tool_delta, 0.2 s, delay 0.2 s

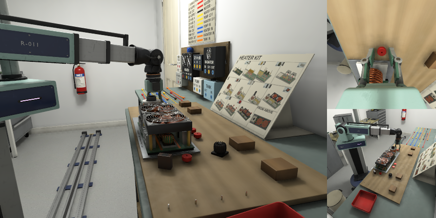R -47 237 966, 0 100 0, 96 0 29, 37. Base. Camera 276, -1 24 97, 100 3 0

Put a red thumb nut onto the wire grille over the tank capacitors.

R500500502500500500477 B500500500
